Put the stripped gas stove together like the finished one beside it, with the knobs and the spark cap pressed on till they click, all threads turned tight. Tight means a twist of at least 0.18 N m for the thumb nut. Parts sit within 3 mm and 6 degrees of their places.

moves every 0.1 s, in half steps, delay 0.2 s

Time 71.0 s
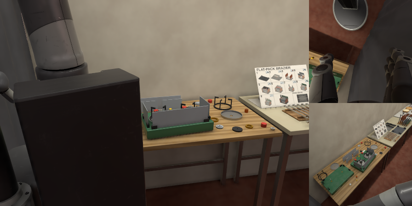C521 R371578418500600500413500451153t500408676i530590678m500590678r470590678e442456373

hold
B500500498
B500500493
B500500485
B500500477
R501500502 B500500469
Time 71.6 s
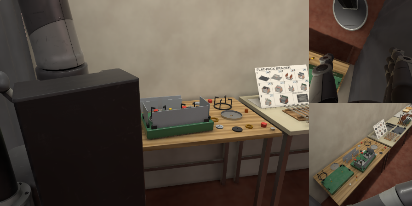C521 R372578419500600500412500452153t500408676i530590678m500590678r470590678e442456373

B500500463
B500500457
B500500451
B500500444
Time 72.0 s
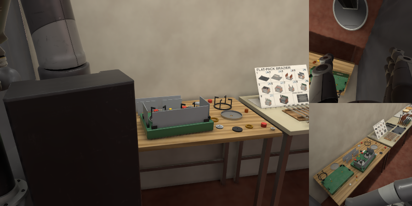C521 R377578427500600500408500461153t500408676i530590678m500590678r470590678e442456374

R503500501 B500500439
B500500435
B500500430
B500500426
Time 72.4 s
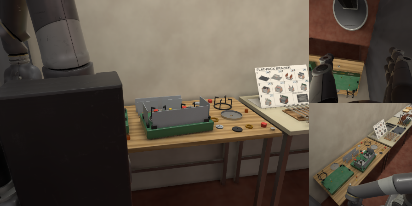C521 R392578441500600500402500480153t500408676i530590678m500590678r470590678e445456376

B500500423
B500500421
B500500419
B500500418
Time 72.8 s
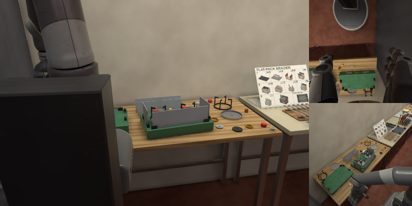C521 R412578454500600500400500504153t500408676i530590678m500590678r470590678e448456378

B500500417
B500500418
B500500419
B500500420
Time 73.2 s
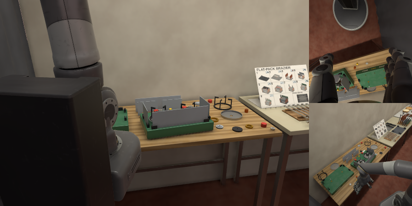C521 R433578461500600500403500526153t500408676i530590678m500590678r470590678e451456379

B500500422
B500500425
B500500430
B500500433
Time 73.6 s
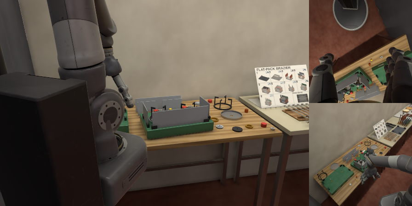C521 R460578463500600500414500551153t500408676i530590678m500590678r470590678e456456380

B500500438
B500500443
B500500449
B500500455
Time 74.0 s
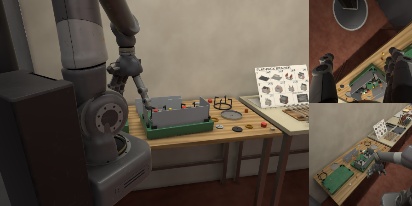C521 R479578461500600500425500566153t500408676i530590678m500590678r470590678e459456379

R498500501 B500500462
B500500469
B500500476
B500500483
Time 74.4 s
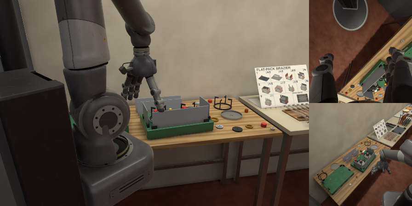C521 R490578457500600500434500575153t500408676i530590678m500590678r470590678e461456379

B500500490
B501500497
R498500501 B506500503
B513500507
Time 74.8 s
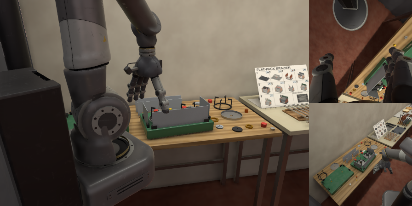C521 R493578456500600500437500577153t500408676i530590678m500590678r470590678e461456379

R503500501 B520500511
B528500515
B535501519
B541501522
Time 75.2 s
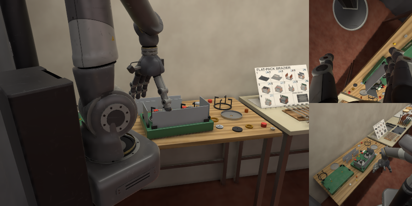C521 R496578461500600500435500576153t500408676i530590678m500590678r470590678e465456382

B547501524
R501500502 B553501526
B557502529
B561502531
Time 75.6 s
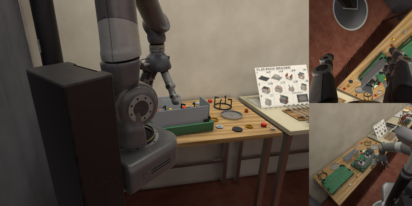C521 R503578476500600500430500571153t500408676i530590678m500590678r470590678e477456394

R498500501 B565502532
B568502533
B569502535
B570502536
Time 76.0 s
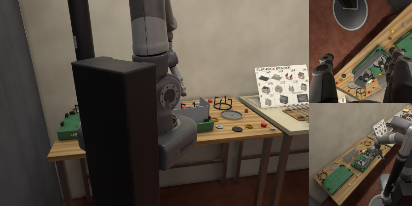C521 R512578499500600500423500564153t500408676i530590678m500590678r470590678e494456414

B571503536
B570503536
B568502533
B566502531
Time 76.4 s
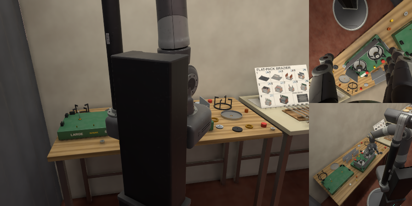C521 R520578526500600500416500555153t500408676i530590678m500590678r470590678e511456439

B563502532
B560502531
B555502527
B549502524
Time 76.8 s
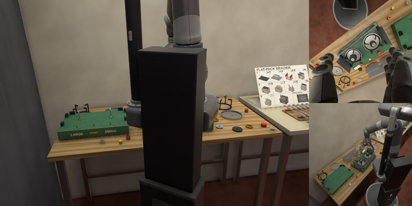C521 R525578551500600500411500546153t500408676i530590678m500590678r470590678e525456464

B543501521
B537501517
R501500497 B531501515
B524501512
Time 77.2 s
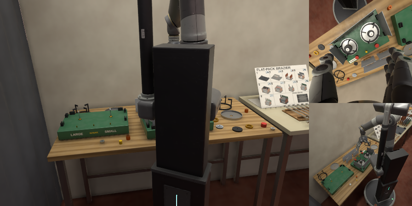C521 R526578570500600500408500539153t500408676i530590678m500590678r470590678e533456484

B517501508
B509501504
hold
hold
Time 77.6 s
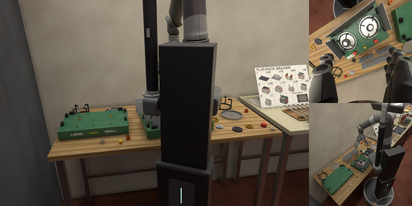C521 R527578578500600500407500536153t500408676i530590678m500590678r470590678e537456495

hold
hold
R501500502
hold
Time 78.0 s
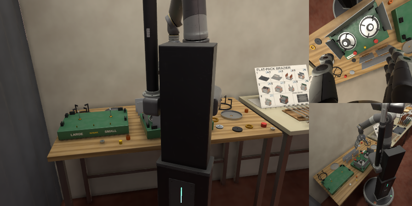C521 R527578578500600500407500536153t500408676i530590678m500590678r470590678e537456495

hold
hold
R494490502t500502500i500498500m500498500r500498500 B500500500
R487480506500502500500t500504502i500498501m500498501r500498501
R471476514500504500500t500501500i500499500m500499500r500499500
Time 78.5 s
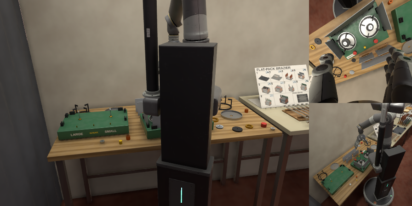C521 R527578578500600500407500536153t500408676i530590678m500590678r470590678e537456495

R452476525500504500500t500505502i500498501m500498501r500498501
R430480537500504500500t500510503i500495501m500495501r500495501
R416486544t500498499i500501499m500501499r500501499
R410494546500504500500t500501500i500499500m500499500r500499500
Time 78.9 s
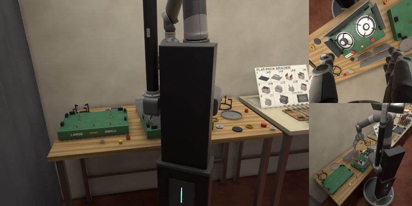C521 R520573582500600500408500538153t500410677i530588679m500588679r470588679e538456497

R408502546t500494498i500503499m500503499r500503499
R408508546501504502500t500496498
R408510546
R408516546501504502500
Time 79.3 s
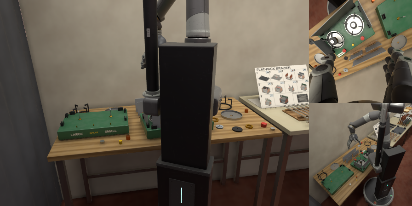C521 R499571593501600500409501541153t500412677i530587679m500587679r470587679e546460521

R408522546
R412526545503502501500
R411530543503504501500
R415534542
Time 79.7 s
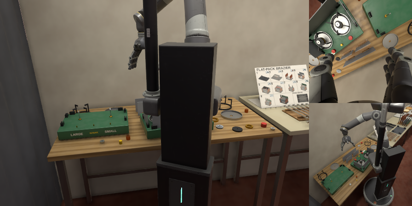C521 R478575603501600499410501544153t500409676i530588678m500588678r470588678e542469543

R418540543501504502500
R419546542
R421550542503502501500
R424556539503504501500
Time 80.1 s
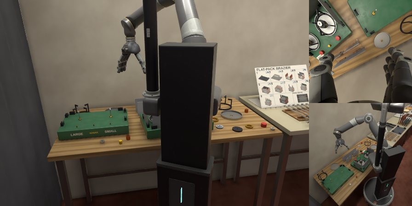C521 R462582612501600499412501547153t500409676i530588678m500588678r470588678e533478555

R428562537503504503500
R434570535503502503500
R440574533503502501500e447576537
R445580530503504501500
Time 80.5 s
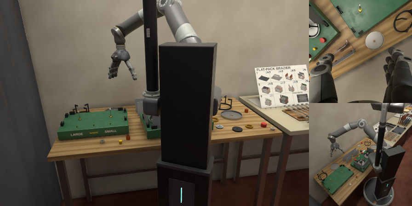C521 R443597621501600499413501549153t500409676i530588678m500588678r470588678e516497568

R450586528
R459588522501504502500
R465592521
R472598518503502503500
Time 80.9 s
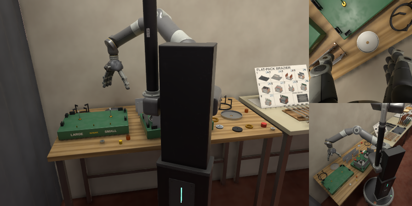C521 R430615627501600499414501552153t500409676i530588678m500588678r470588678e504515574

R479598513503504503500
R488588508
R496574506503502501500
R499554504503502501500
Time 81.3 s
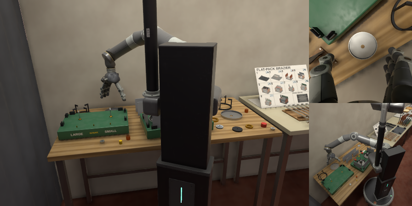C521 R425634630501600499416501554153t500409676i530588678m500588678r470588678e498528575

R501536502501502502500
R501516502501502502500
hold
R502498499
